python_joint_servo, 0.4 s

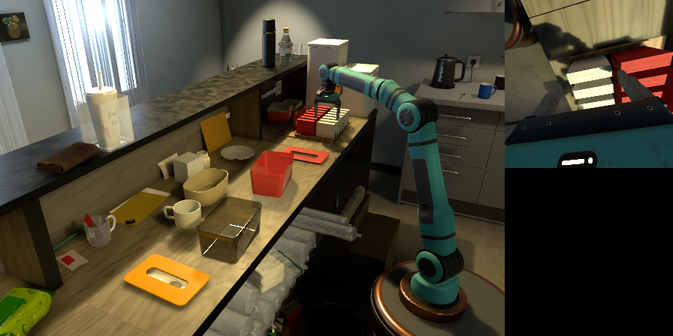R joints 51 17 70 0 93 56, 538 -598 139, 0 0 -100, 96 -29 0, 102. Base. Camera 553 1386 774, 17 -89 -43, -98 -18 -2
arm.servo_j([0.898, 0.296, 1.227, -0.001, 1.618, 0.970])
arm.gripper.move(0.102)
base.move(0.000, 0.000, 0.000)

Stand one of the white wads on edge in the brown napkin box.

arm.servo_j([0.898, 0.288, 1.310, 0.000, 1.537, 0.979])
